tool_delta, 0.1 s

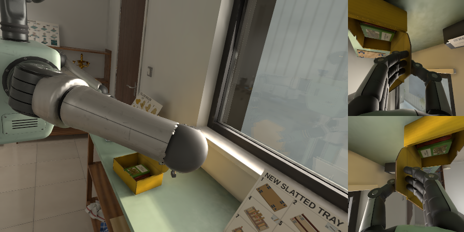R 38 499 889, -19 63 76, -95 7 -30, 4, tips 0 -17 145, 23 4 146, 0 5 146, -23 6 146. L -141 499 1096, 72 62 -31, 44 -6 90, 0, tips 0 11 144, 23 -3 145, 0 -5 145, -23 -7 146. Base. Camera 669, 5 31 95, 99 -15 0

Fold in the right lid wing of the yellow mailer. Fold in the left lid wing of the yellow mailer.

R498513502526499525496t500522489i500489495m500489495r500487494 L498489502475499475501t500477487i500511495m500510496r500513493
